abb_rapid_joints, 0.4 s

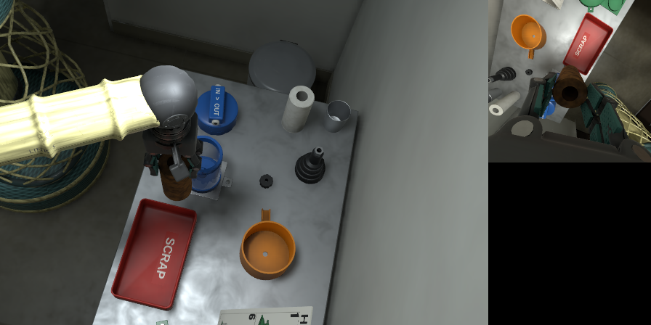R joints 127 46 59 96 -66 -84 -67, 769 -279 309, 0 1 -100, -95 -32 0, 56. Torso joints 669. Base. Camera 961 -617 1213, -8 39 -92, 93 36 7
MoveAbsJ [126.6,46.1,58.9,96.0,-65.6,-84.4,-66.5], vmax, fine, tool0;
g_MoveTo 55.7;
Set_torso [668.5];
Set_base [0.0,0.0,0.0];

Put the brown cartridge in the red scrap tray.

MoveAbsJ [126.7,53.5,56.3,96.7,-69.4,-85.0,-72.4], vmax, fine, tool0;
g_MoveTo 46.0;
